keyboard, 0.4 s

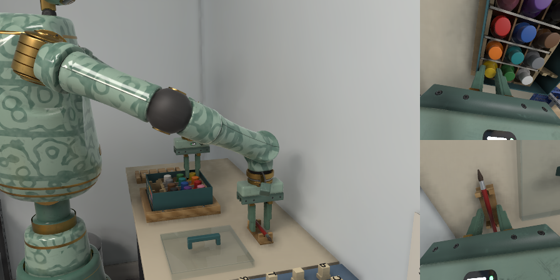R 121 470 962, 0 100 0, -97 0 -25, 29. L -66 424 1256, 0 100 0, -97 0 -25, 22. Base. Camera 1299, 0 24 97, 100 2 0

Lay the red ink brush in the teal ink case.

R> x22 L> d1 r2 z10
